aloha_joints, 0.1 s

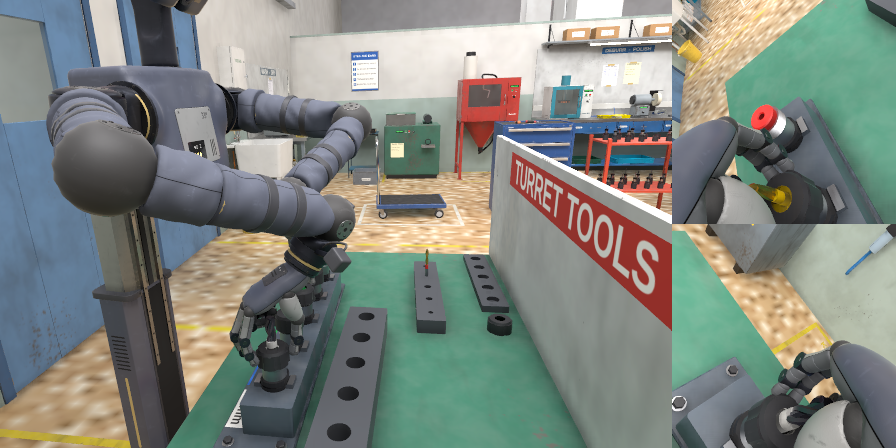R joints 83 47 -108 105 97 -102 -152, 382 -281 119, 0 0 -100, -86 -52 0, 46, tips 15 15 125, 24 75 125, 7 77 126, -10 40 66, -22 39 59. L joints 84 -1 -111 100 94 -104 -158, 346 20 118, 0 0 -100, 16 -99 0, 49, tips 18 -13 125, 22 -78 126, 5 -76 125, -10 -43 56, -22 -42 51. Torso joints 812. Base. Camera 646 -811 494, -27 92 -29, 96 27 -4
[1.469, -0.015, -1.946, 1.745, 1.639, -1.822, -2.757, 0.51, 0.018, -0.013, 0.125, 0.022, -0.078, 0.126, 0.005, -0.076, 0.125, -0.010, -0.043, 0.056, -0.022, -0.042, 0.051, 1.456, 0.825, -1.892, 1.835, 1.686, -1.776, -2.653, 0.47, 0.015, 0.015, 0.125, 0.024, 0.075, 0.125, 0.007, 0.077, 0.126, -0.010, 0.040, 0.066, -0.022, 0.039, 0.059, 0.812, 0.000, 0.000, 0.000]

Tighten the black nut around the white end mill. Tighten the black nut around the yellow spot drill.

[1.471, -0.015, -1.944, 1.746, 1.640, -1.823, -2.758, 0.70, 0.016, -0.005, 0.124, 0.023, -0.088, 0.126, 0.006, -0.090, 0.125, -0.010, -0.042, 0.059, -0.021, -0.039, 0.054, 1.453, 0.828, -1.888, 1.828, 1.696, -1.772, -2.638, 0.31, 0.016, 0.029, 0.123, 0.023, 0.069, 0.124, 0.006, 0.071, 0.124, -0.010, 0.040, 0.063, -0.021, 0.039, 0.057, 0.812, 0.000, 0.000, 0.000]
